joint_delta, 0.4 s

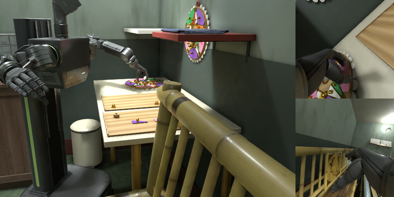R joints 114 125 -96 122 52 -38 61, 389 -576 259, 72 1 -69, 53 -65 54, 81, tips 13 -10 103, 18 89 104, 3 90 105, -11 90 102, -24 88 86. L joints 80 120 -95 137 49 -57 65, 309 478 72, 0 1 -100, -83 -56 -1, 34, tips 13 -16 105, 20 -63 105, 5 -63 105, -8 -34 55, -18 -33 50. Torso joints 575. Base. Camera 815 -1084 437, -27 92 -29, 96 29 1

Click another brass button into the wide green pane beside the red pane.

R500500500500500501500500i500500500m500500500r500500500 L488280538527488451511501t500500500i500500500m500500500l501500499 B500500500
